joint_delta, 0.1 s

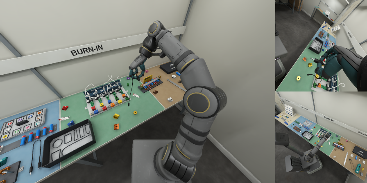R joints 31 24 63 65 16 103 -73, 383 160 392, -13 -7 -99, -32 95 -2, 2, tips 15 28 90, 15 47 92, 6 38 52. Torso joints 548. Base. Head 0 48. Camera 18 159 698, 67 0 -74, 0 -100 0

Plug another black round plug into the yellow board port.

R523494542521505493451499t501507497i501493496m500500500 B500500500
